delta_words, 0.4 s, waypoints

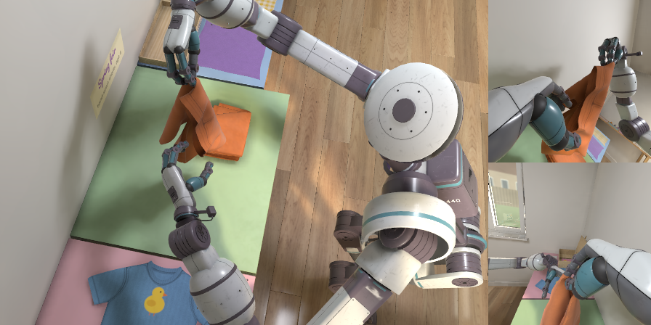R -72 1108 929, 26 87 -42, -48 -26 -84, 0, tips 22 54 150, 31 70 154, 6 69 152. L -60 1315 813, 40 27 87, 82 32 -48, 67, tips 21 -14 153, 30 -102 155, 6 -102 155. Base. Camera 2389, 5 85 52, 100 -6 0

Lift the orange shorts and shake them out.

R right 0t503519492i498482492m500495498 L right 0 open 7t500503500i500497500m500497500 B500500500
